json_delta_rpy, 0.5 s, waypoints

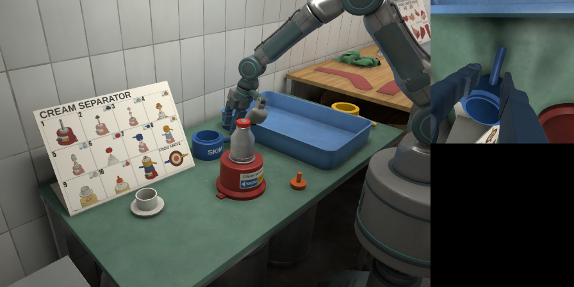R 628 122 73, 23 9 -97, -89 42 -17, 36. Base. Camera 36 1102 637, 50 -73 -47, -83 -56 0

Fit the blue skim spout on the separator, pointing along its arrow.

{"arm": {"position": {"x": 17.3, "y": 6.8, "z": -52.7}, "rotation": {"roll": 0.0, "pitch": 0.0, "yaw": 0.5}}}
